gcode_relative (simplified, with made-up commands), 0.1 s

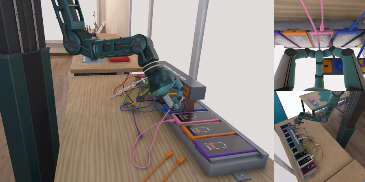R 586 -26 115, 60 37 -71, -13 92 36, 13, tips 0 -13 135, 14 8 136, 14 -8 125. Base. Camera 630 -717 412, -27 89 -36, 95 30 4

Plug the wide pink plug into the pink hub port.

G91 G1 X0.0 Y0.0 Z0.0 A0.0 B0.0 C0.0 S0.0
